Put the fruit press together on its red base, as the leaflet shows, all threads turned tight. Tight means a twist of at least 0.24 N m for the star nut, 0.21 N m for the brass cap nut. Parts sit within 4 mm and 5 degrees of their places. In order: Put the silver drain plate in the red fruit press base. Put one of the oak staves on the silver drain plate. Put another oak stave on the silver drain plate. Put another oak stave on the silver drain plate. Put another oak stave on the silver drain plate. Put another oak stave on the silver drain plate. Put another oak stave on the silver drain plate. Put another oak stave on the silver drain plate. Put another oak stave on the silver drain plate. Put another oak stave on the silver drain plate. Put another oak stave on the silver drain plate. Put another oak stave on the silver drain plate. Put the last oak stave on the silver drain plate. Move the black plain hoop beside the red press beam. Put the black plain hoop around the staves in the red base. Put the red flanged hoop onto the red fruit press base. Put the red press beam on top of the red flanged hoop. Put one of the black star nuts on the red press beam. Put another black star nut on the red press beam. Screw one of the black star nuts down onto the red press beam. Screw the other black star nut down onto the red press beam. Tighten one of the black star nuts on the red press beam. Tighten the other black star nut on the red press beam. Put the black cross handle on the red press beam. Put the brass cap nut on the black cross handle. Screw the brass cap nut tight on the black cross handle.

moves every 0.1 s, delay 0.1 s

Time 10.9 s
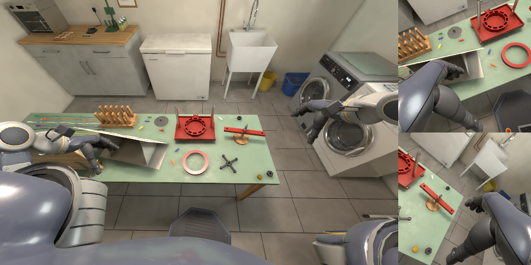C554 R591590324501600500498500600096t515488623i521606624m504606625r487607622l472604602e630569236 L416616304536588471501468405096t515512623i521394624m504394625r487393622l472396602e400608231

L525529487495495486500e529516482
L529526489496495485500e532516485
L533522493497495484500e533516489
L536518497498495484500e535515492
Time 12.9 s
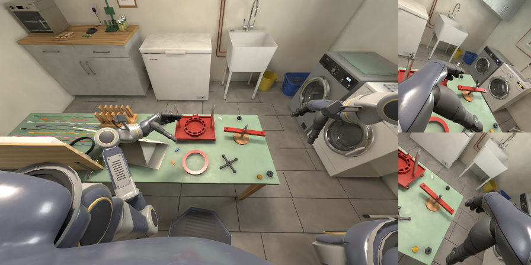C554 R590590323501600500498500600096t515488623i521606624m504606625r487607622l472604602e629569236 L479604336593536493491505401096t515512623i521394624m504394625r487393622l472396602e453633255

L500472518513500509500e479496529
L500477514511501510500e476494526
L500481512510501512500e473492523
L499486510510501513500e471490520
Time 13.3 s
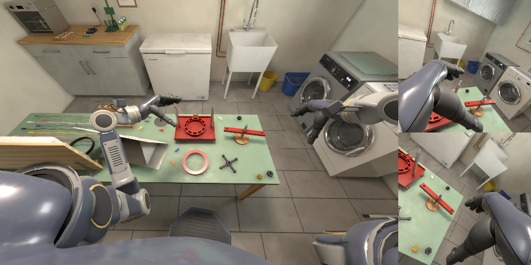C554 R590590323501600500498500600096t515488623i521606624m504606625r487607622l472604602e629569236 L479592345588548501488522403096t515512623i521394624m504394625r487393622l472396602e443631268

L498491509509500514500e469489516
L497496508508500516500e468487514
L495500506506500516500e468486511
L492505505505500516500e467485507
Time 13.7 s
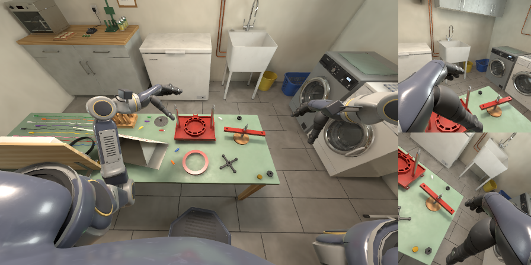C554 R590590323501600500498500600096t515488623i521606624m504606625r487607622l472604602e629569236 L478588350575566507481532407096t515512623i521394624m504394625r487393622l472396602e430626276

L490509505504500516500e467484504
L488513503502500516500e468482501
L486515502501499516500e469482498
L484517501501499516500e471482496
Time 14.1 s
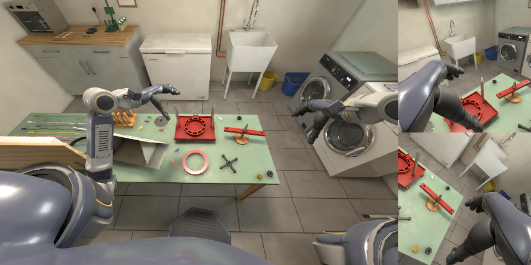C554 R590590323501600500498500600096t515488623i521606624m504606625r487607622l472604602e629569236 L473593353556582511473531409096t515512623i521394624m504394625r487393622l472396602e415619278

L483519499500499515500e473482494
L481520498499499514500e474482492
L480521497498499514500e476482492
L479521496497499513500e479482491
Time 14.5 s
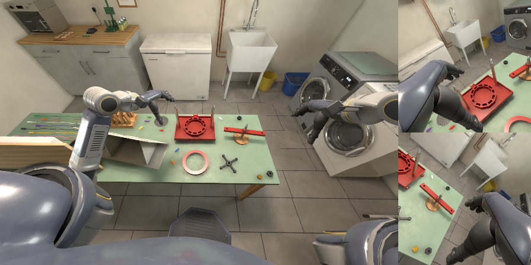C554 R590590323501600500498500600096t515488623i521606624m504606625r487607622l472604602e629569236 L465602353536593511468524408096t515512623i521394624m504394625r487393622l472396602e403611275

L479520495497499512500e481483490
L479519494497498511500e483484490
L480518493497498509500e485486490
L482517493497499508500e487487491
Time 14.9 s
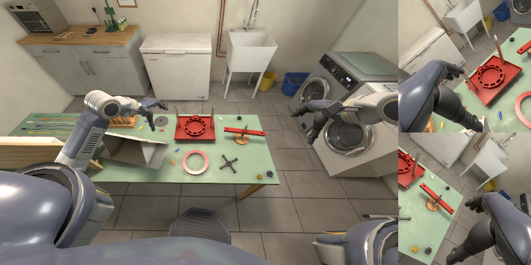C554 R591590323501600500498500600096t515488623i521606624m504606625r487607622l472604602e630569236 L456612351518598508467513407096t515512623i521394624m504394625r487393622l472396602e395604270

L483515493497499508500e488487492
L484513493497499507500e490488493
L486511493497499506500e491490493
L488509493498499505500e494492495
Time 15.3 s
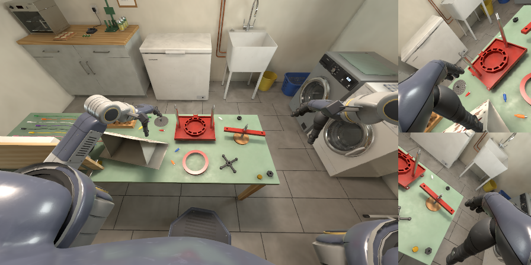C554 R591590323501600500498500600096t515488623i521606624m504606625r487607622l472604602e630569236 L448619348506600503467505406096t515512623i521394624m504394625r487393622l472396602e390599266

L491507494498500503500e496494496
L494505496499500502500e497496497
L496503498499500502500
L498501498
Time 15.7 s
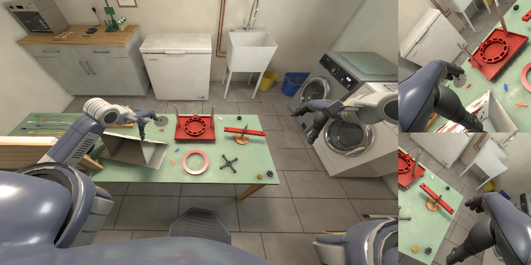C554 R591590323501600500498500600096t515488623i521606624m504606625r487607622l472604602e630569236 L443622346501600500468501405096t515512623i521394624m504394625r487393622l472396602e387596263

L499499499500500500500
L500499499
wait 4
L500499498
hold
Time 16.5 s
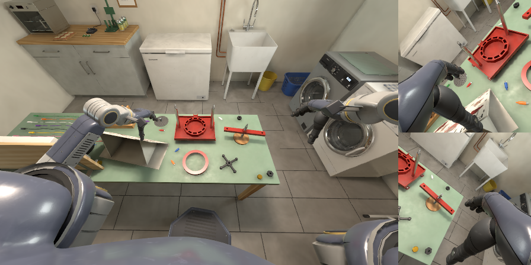C554 R591590323501600500498500600096t515488623i521606624m504606625r487607622l472604602e630569236 L443622346500600500468500405096t515512623i521394624m504394625r487393622l472396602e387596263

hold
L493486497
L486471494
L480458493
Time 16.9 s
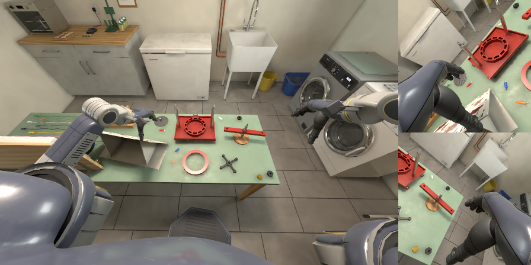C554 R591590323501600500498500600096t515488623i521606624m504606625r487607622l472604602e630569236 L442620345500600500468500405096t515512623i521394624m504394625r487393622l472396602e387594263

L477450492e487471500
L476447491e486467498
L476446491
L476447492
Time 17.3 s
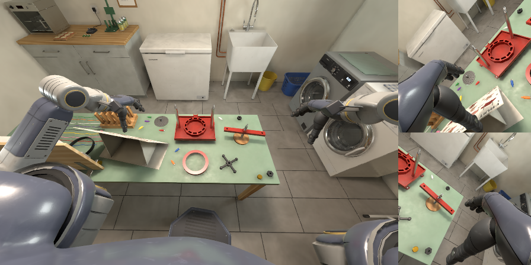C554 R591590323501600500498500600096t515488623i521606624m504606625r487607622l472604602e630569236 L432600342500600500468500405096t515512623i521394624m504394625r487393622l472396602e381583262

L478450492
L482460493e495474501
L487472495e496480499
L493485497
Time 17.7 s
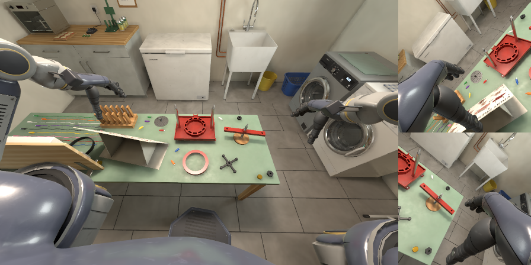C554 R591590323501600500498500600096t515488623i521606624m504606625r487607622l472604602e630569236 L423579339500600500468500405096t515512623i521394624m504394625r487393622l472396602e378571262

hold
hold
hold
hold
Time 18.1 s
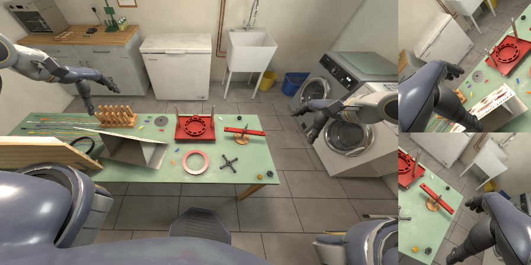C554 R591590323501600500498500600096t515488623i521606624m504606625r487607622l472604602e630569236 L421575339500600500468500405096t515512623i521394624m504394625r487393622l472396602e378568262

hold
B502505504
B506512510
B511521517
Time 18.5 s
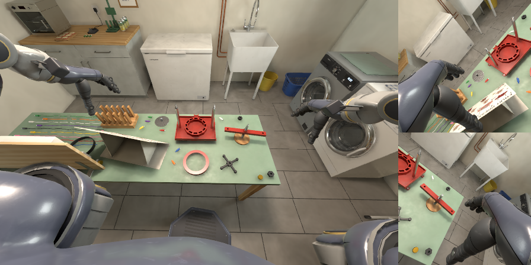C554 R590590324500600500498500600096t515488623i521606624m504606625r487607622l472604602e629569236 L421574339500600500468500405096t515512623i521394624m504394625r487393622l472396602e377569263

B515530524
B518539531
B521545536
R497499499500500500500 B523551540
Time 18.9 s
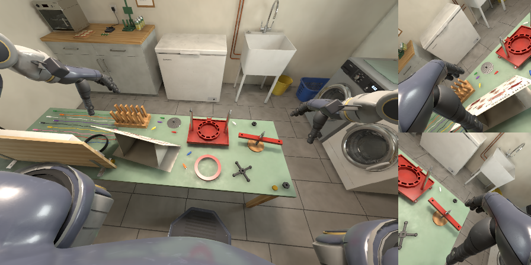C554 R590590324500600500498500600096t515488623i521606624m504606625r487607622l472604602e631569233 L421575339500600500468500405096t515512623i521394624m504394625r487393622l472396602e379569262

B525555544
B526559547
B527561549
B528562550
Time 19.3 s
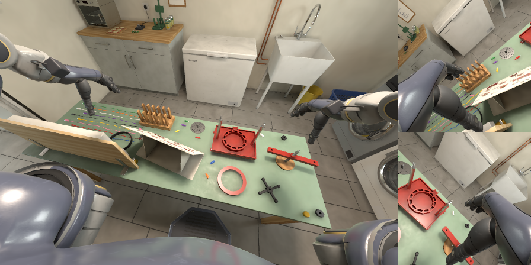C554 R590590323500600500498500600096t515488623i521606624m504606625r487607622l472604602e632569231 L421575339500600500468500405096t515512623i521394624m504394625r487393622l472396602e381568262

B528561549
B527559547
B525555545
B523551541
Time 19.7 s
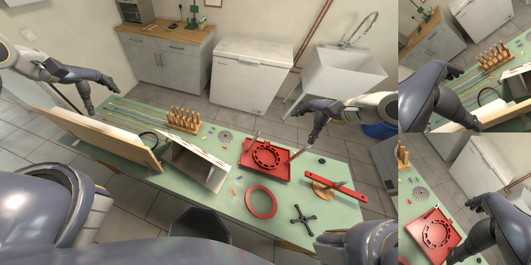C554 R591590323500600500498500600096t515488623i521606624m504606625r487607622l472604602e633569231 L422575338500600500468500405096t515512623i521394624m504394625r487393622l472396602e381568261

B521545536
B518538531
B514530525
B511522518
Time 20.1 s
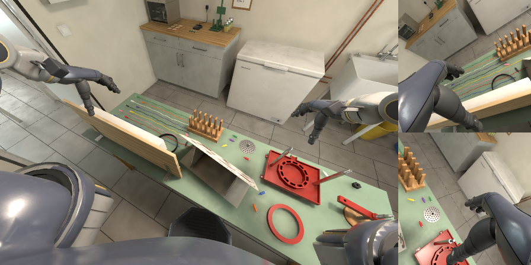C554 R591589323501600500498500600096t515488623i521606624m504606625r487607622l472604602e632569232 L422575338500600500468500405096t515512623i521394624m504394625r487393622l472396602e381568261

B507514511
hold
hold
B500500500
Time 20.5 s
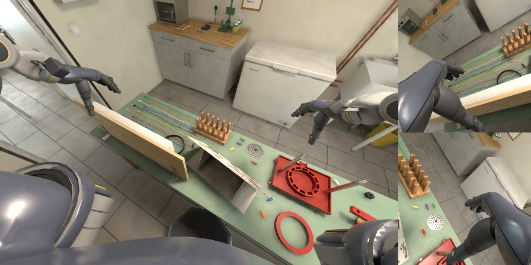C554 R591590323500600500498500600096t515488623i521606624m504606625r487607622l472604602e631569235 L422575338500600500468500405096t515512623i521394624m504394625r487393622l472396602e379568261

R501502499 L501501499
R498508501e500508503 L498509501e500509501
R497516501e500516501 L497518501e500517501
R499522499e500522500 L499523499e500523500
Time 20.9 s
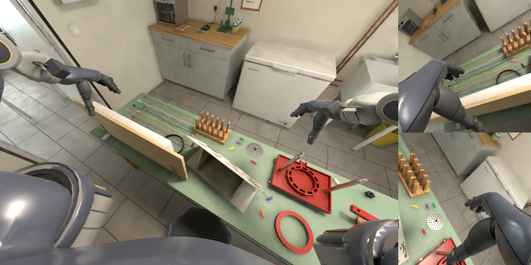C554 R590590324500600500498500600096t515488623i521606624m504606625r487607622l472604602e629568236 L421575339500600500468500405096t515512623i521394624m504394625r487393622l472396602e378568262

R501526498e499525499 L501526498e500525499
R501525498e500524500 L501524497e500524499
R501522498e500522501 L501520498e500522501
R500521498e500521501 L500520499e500521501
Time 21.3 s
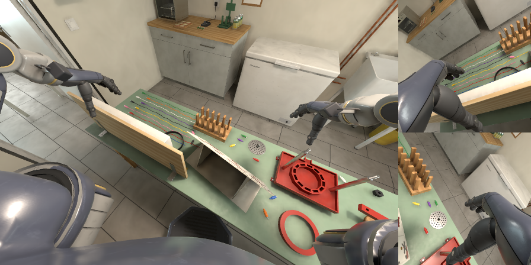C554 R591591323500600500498500600096t515488623i521606624m504606625r487607622l472604602e629569235 L421576339500600500468500405096t515512623i521394624m504394625r487393622l472396602e378568261

R499521499e500522501 L499522500e500522501
R499519499e500520502 L499520499e500521501
R500513499e501516503 L500513499e500516502
L501505498
